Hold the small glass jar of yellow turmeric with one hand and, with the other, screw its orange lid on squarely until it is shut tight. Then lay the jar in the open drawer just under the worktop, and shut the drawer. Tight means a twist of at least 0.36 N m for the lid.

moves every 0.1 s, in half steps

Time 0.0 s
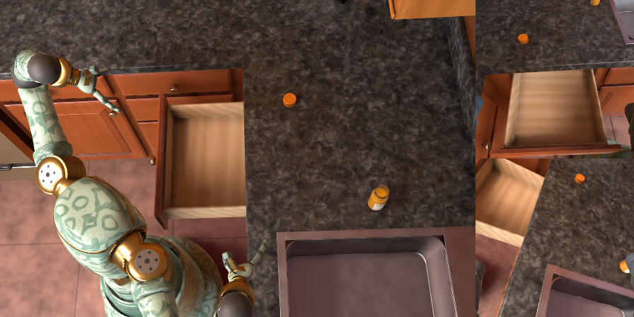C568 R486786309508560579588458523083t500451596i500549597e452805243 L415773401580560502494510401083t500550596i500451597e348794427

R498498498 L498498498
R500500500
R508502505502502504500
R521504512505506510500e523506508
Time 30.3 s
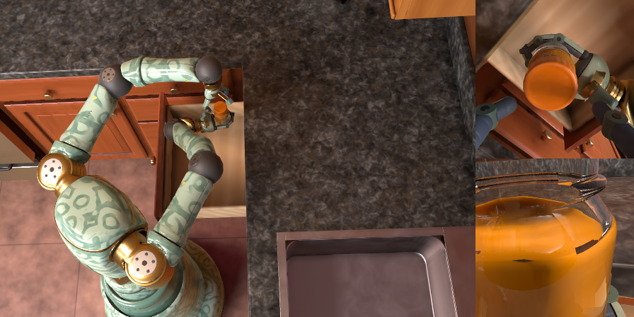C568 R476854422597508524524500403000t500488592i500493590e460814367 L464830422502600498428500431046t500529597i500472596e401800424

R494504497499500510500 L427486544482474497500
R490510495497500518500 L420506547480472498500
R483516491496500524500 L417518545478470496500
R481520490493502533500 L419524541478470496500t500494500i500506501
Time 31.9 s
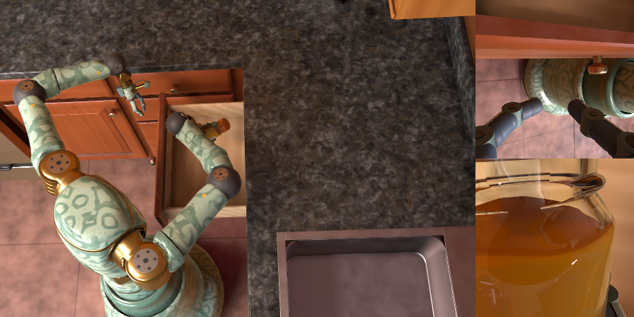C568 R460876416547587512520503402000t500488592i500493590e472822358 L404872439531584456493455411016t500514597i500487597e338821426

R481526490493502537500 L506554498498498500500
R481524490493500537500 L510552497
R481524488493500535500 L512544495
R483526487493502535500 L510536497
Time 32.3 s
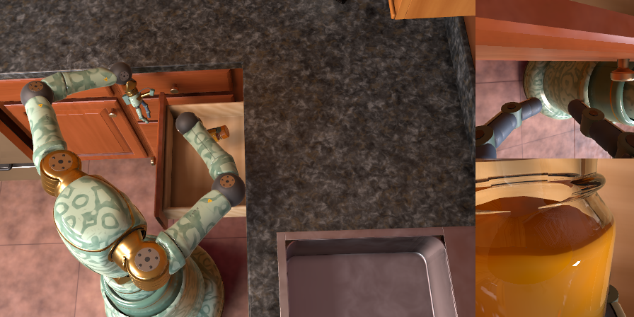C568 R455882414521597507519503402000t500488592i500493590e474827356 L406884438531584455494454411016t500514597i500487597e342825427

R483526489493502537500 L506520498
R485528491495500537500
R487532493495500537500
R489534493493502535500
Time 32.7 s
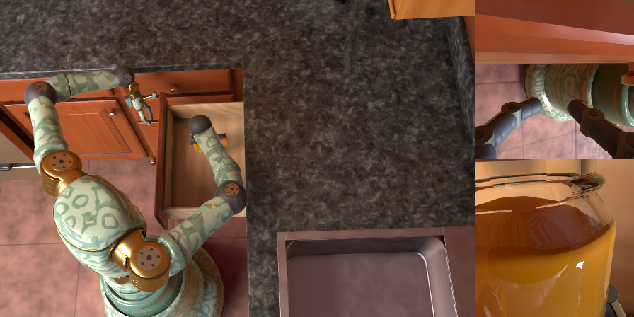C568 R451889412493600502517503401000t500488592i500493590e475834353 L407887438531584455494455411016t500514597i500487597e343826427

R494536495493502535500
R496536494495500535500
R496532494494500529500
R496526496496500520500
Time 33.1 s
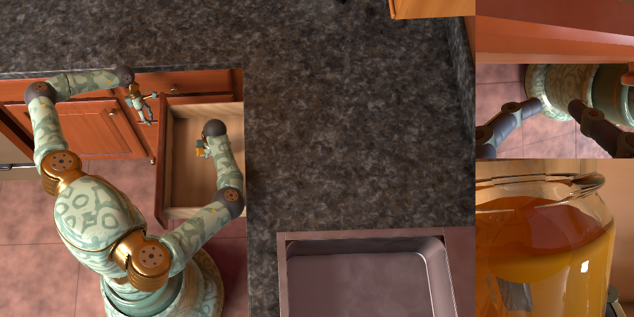C568 R449897411468595496516501401000t500488592i500493590e472841352 L407887438531584455494455411016t500514597i500487597e343826427

R498520496499500512500
R500518496498500506500
R500516498
R500514498
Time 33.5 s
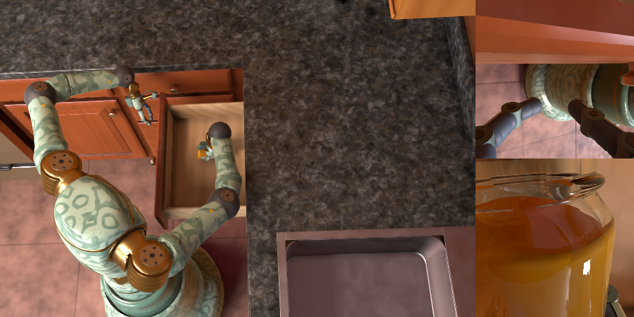C568 R449902411462592495516501401000t500488592i500493590e469844353 L407887438531584455494455411016t500514597i500487597e343826427

R500508496
Rt500519488i500478479
Rt500507497i500491494
Rt500499500i500501500
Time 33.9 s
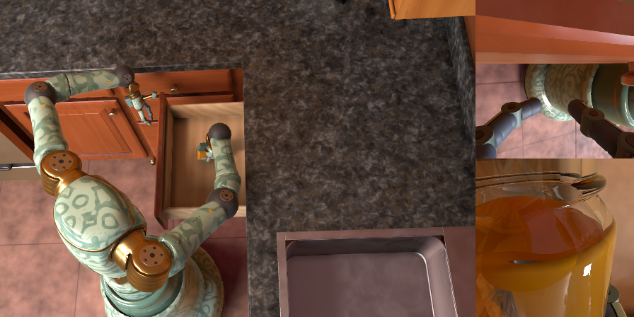C568 R449903411463593495516501401000t500487592i500494590e469845353 L407887438531584455494455411016t500514597i500487597e343826427

Rt500497500i500503500
Rt500496500i500504500
Rt500481503i500529504
Rt500466503i500550503
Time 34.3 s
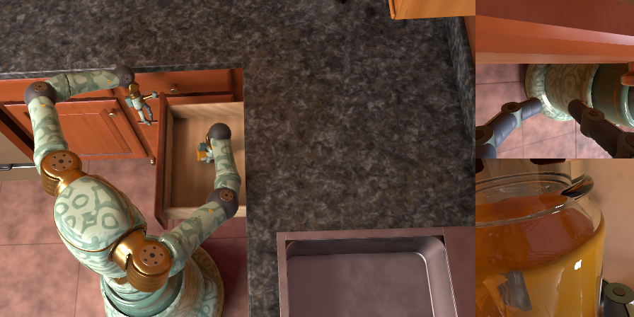C568 R449903411463593495516501401023t500475595i500508594e469845353 L407887438531584455494455411016t500514597i500487597e343826427

Rt500467502i500553499
Rt500483500i500539494
Rt500501499i500519495
Rt500508500i500497501
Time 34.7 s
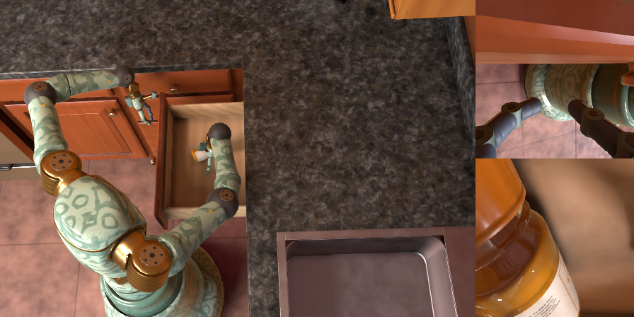C568 R449903411463593495516501401083t500453597i500553592e469845353 L407887438531584455494455411016t500514597i500487597e343826427

Rt500507499i500490504
Rt500504500i500489504
hold
hold
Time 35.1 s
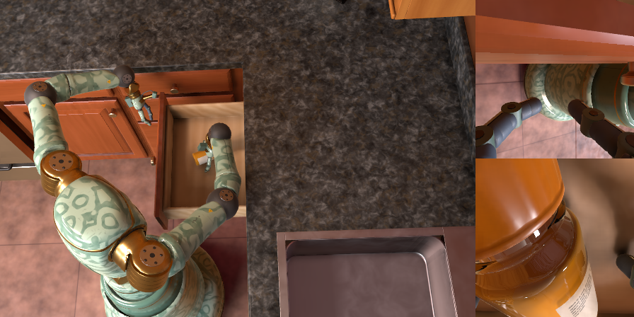C568 R449903411463593495516501401073t500459596i500542596e469845353 L407887438531584455494455411016t500514597i500487597e343826427

hold
hold
hold
hold
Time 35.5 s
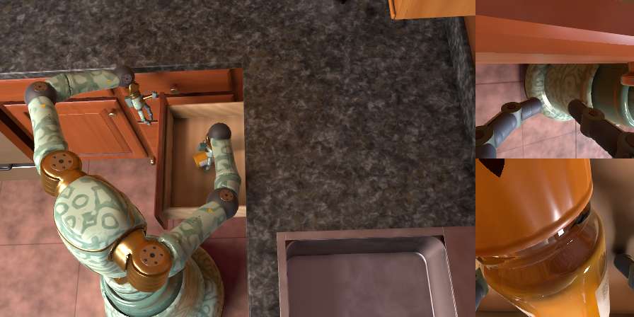C568 R449903411463593495516501401072t500459596i500541596e469845353 L407887438531584455494455411016t500514597i500487597e343826427

hold
hold
hold
R502476498
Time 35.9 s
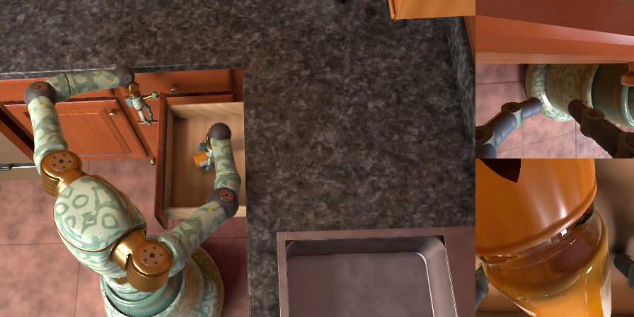C568 R449903411463593495516501401072t500459596i500541596e469845353 L407887438531584455494455411016t500514597i500487597e343826427

R506454498
R506438498
R504426498
R502414496
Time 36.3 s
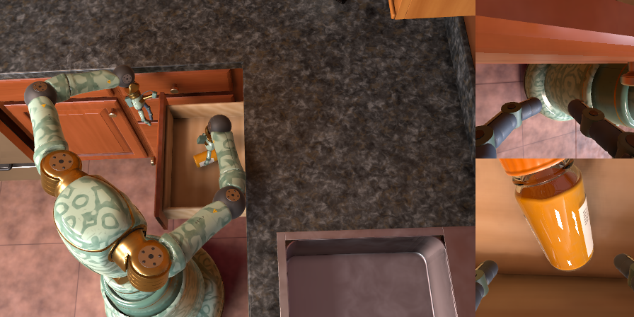C568 R450888412463593495516501401072t500459596i500541596e474839352 L407887438531584455494455411016t500514597i500487597e343826427

R500402496
R502398496
R503398492502500498500
R514404479503498492500
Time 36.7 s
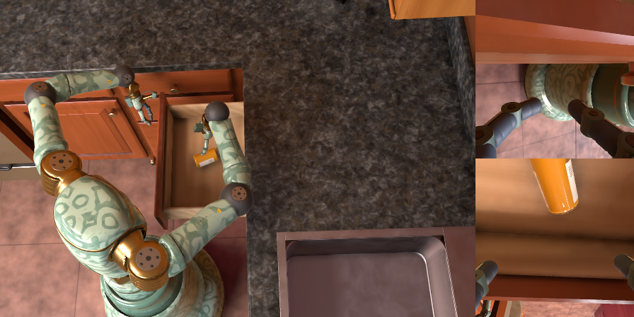C568 R451866411464593496516502401072t500459596i500541596e479829351 L407887438531584455494455411016t500514597i500487597e343826427

R527414462503498486500 L502498498
R542432444504498478500 L518498499
R551452432508496471500 L534496499500498500500
R558466423507494467500 L542496499498496500500e537504513
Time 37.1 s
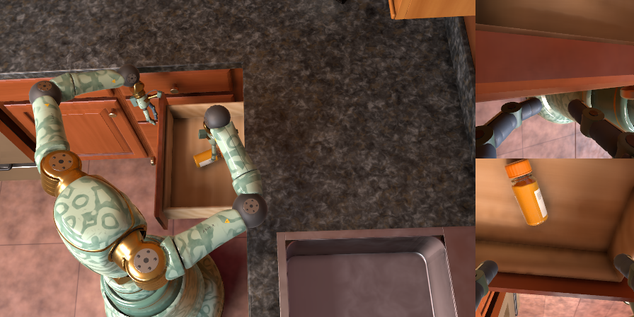C568 R461853398483598500519503402072t500459596i500541596e488819341 L412886439532583455495454411016t500514597i500487597e346827428

R560472421507494467500 L546498498498492500500
R560476421507494467500 L556496499498482496500
R560478421507494465500 L566496499496474494500
R560476421507496465500 L570498498494468495500
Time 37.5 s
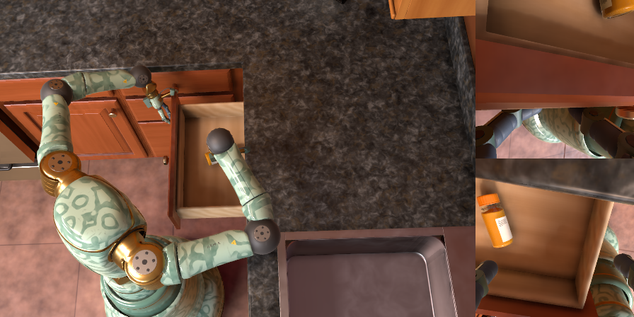C568 R475848381509599505524503403072t500459596i500541596e495813323 L424886439540581458507451413016t500514597i500487597e353828430

R560476421507496467500 L570498498492466495500
R560476421507494467500 L570498498491464493500
R560476423507494467500 L572498500493464493500
R556478425507494467500 L570498500494464495500
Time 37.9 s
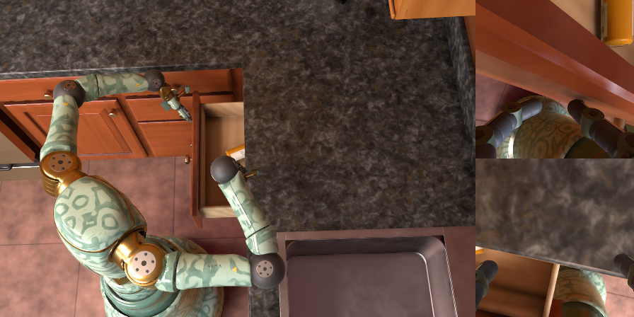C568 R489843364533594511528502404072t500459596i500541596e497811303 L441886439555576466527445421015t500513596i500487597e361831431

R553480431508496469500 L570498498492464495500
R540484447506498477500 L570498498491464493500t500501500
R525490464503498486500 L568498498493464493500e546502502
R513494483501498492500 L560500499494464495500e542496501
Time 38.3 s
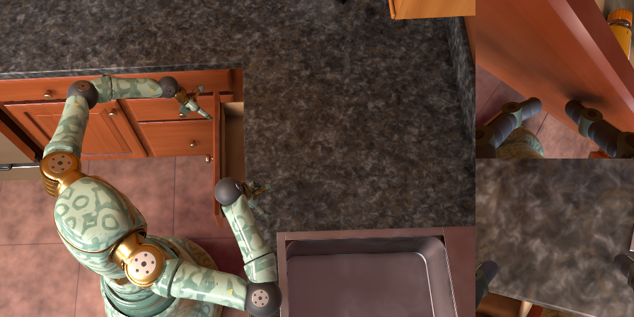C568 R497840354547587516531501405072t500459596i500541596e494811288 L456886439566572478545439435014t500512596i500487597e370832431

L550498500494464495500t500503501e536496499
L544498498491464493500e534494499
L540500497491466493500
L538500497494468495500t500504501
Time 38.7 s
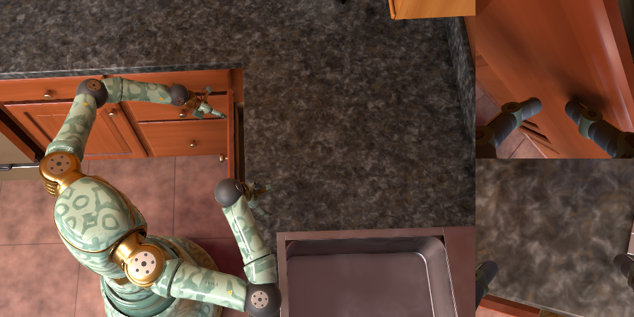C568 R497839354547587516531501405072t500459596i500541596e494811287 L466886440574567493557433452014t500512596i500487597e377830431

L536498497494472497500
L532498499496482496500t500505501
L530498500498490498500t500505502
L530498498t500506502
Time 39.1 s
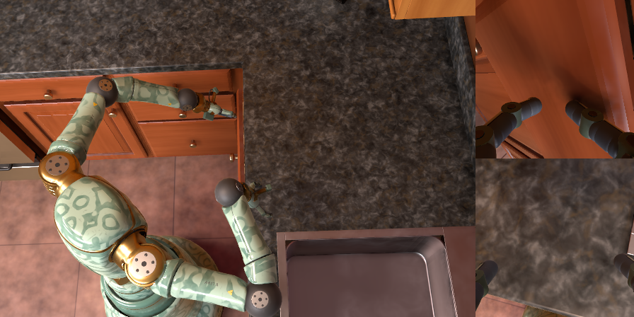C568 R497839354547587516531501405072t500459596i500541596e494811287 L473886440575566500560430461014t500512595i500487597e385827431

L530498498
L528498498
L526498498t500507502
hold
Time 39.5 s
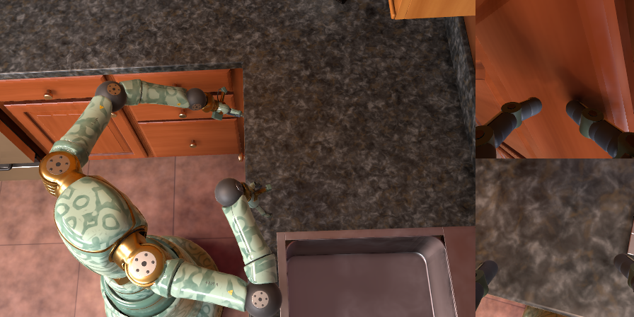C568 R497840354547587516531501405072t500459596i500541596e494811287 L480886440575566500561430461015t500513596i500487597e391830428

L504498498t500507502
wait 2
Lt500504501
Lt500503501
hold
R496498500
Lt500502501
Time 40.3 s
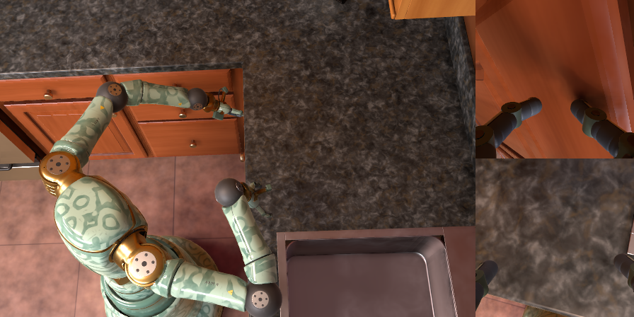C568 R497840354547587516531501405072t500459596i500541596e494811287 L480886440575566500561431461017t500515597i500487597e392830428

hold
hold
R498500498 L500498496t500501500
L504498498
L508498497
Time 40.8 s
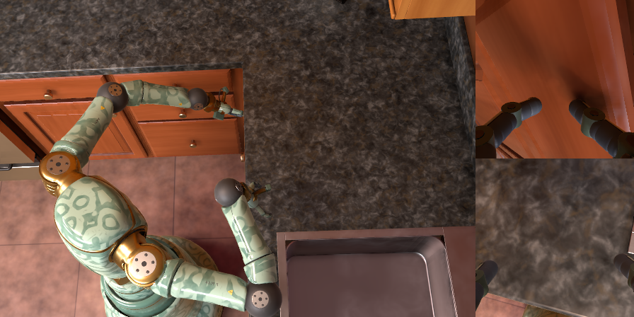C568 R497840354547587516531501405072t500459596i500541596e494811287 L481886440575566500561431461016t500514597i500487597e392830428

L510498497
L510498497
L508498497t500502500
L508498497t500501500
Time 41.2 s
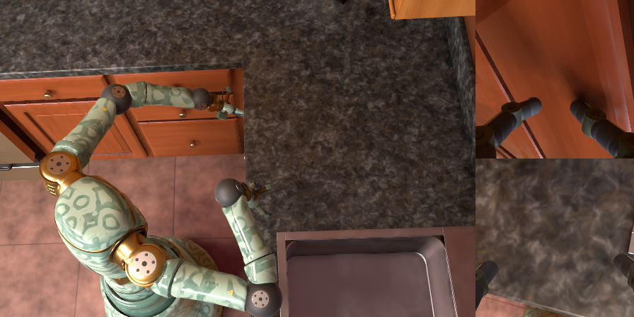C568 R497840354547587516531501405072t500459596i500541596e494811287 L483886440575566500561431461017t500515597i500487597e394831427

L508498497
L508498497t500499500
L508498497
L508498499
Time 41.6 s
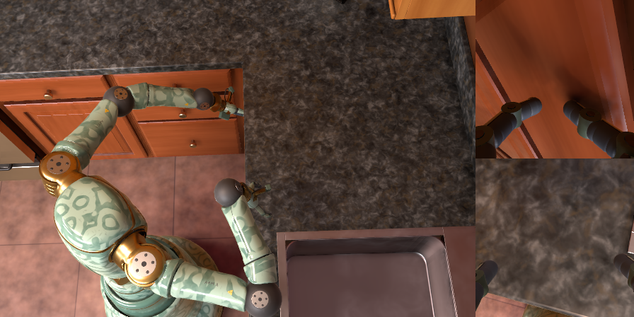C568 R497840354547587516531501405072t500459596i500541596e494811287 L485886440575566500561431461012t500510595i500487597e396832426

L510498499
L512498499t500506502
L512500497t500509503
L498498498t500512505
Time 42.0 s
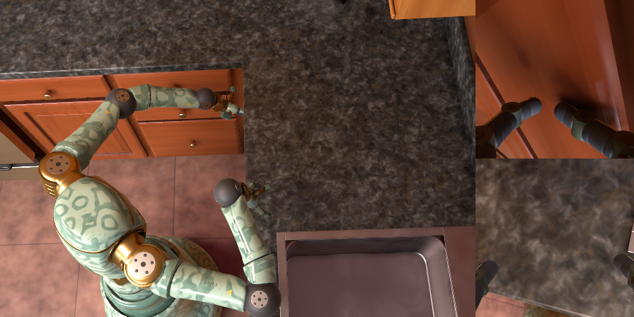C568 R496840354547587516531501405072t500459596i500541596e494811287 L486886440575566500561430461008t500506593i500487597e398833425

Lt500515506
L500498498t500515505
Lt500516504
Lt500517504
Lt500518504
Lt500518504
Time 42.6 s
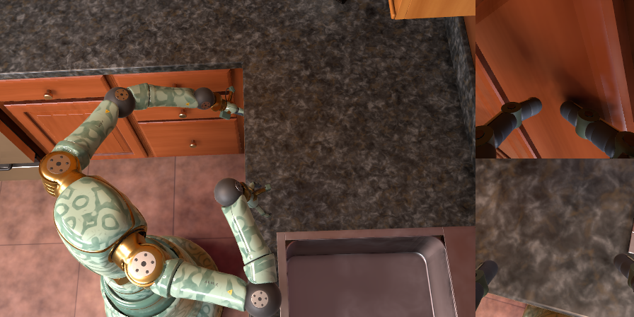C568 R497840354547587516531501405072t500459596i500541596e494811287 L485886440575566500561431461011t500509594i500487597e397833425

L490494495t500519504
L469488494t500520504
L452482496502510502500
L435478495506522503500t500506501
